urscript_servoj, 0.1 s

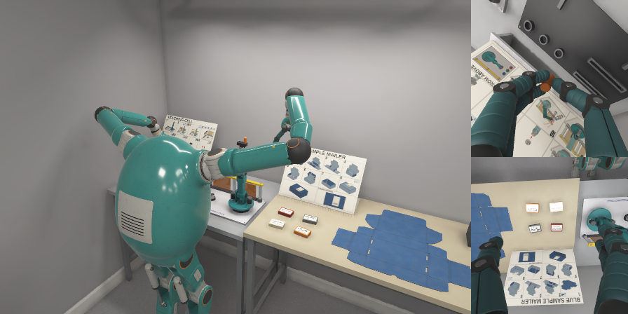R joints 108 109 -66 109 119 -113 -60, 306 -426 447, -1 1 -100, 0 100 1, 126, tips 0 -75 146, 12 74 147, -12 74 147. L joints 82 94 -89 96 -66 48 134, 492 422 181, 30 -26 -92, -50 78 -38, 3, tips 0 11 145, 12 -7 146, -12 -11 146. Torso joints 478. Base. Camera -967 -866 985, 80 45 -40, 49 -87 1
servoj([1.8769, 1.9082, -1.1559, 1.8962, 2.0727, -1.9740, -1.0457]) # right
rq_move(0) # right
set_thumb([0.000, -0.075, 0.146]) # right
set_index([0.012, 0.074, 0.147]) # right
set_middle([-0.012, 0.074, 0.147]) # right
servoj([1.4295, 1.6452, -1.5523, 1.6695, -1.1577, 0.8374, 2.3393]) # left
rq_move(248) # left
set_thumb([0.000, 0.011, 0.145]) # left
set_index([0.012, -0.007, 0.146]) # left
set_middle([-0.012, -0.011, 0.146]) # left
set_torso([0.478])
set_base([0.000, 0.000, 0.0000])

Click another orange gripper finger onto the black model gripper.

servoj([1.8826, 1.9119, -1.1509, 1.8974, 2.0755, -1.9784, -1.0439]) # right
servoj([1.5183, 1.6363, -1.5613, 1.7333, -1.1336, 0.9068, 2.2558]) # left
rq_move(255) # left
set_thumb([0.000, 0.006, 0.143]) # left
set_index([0.012, -0.003, 0.145]) # left
set_middle([-0.012, -0.007, 0.144]) # left
set_torso([0.476])
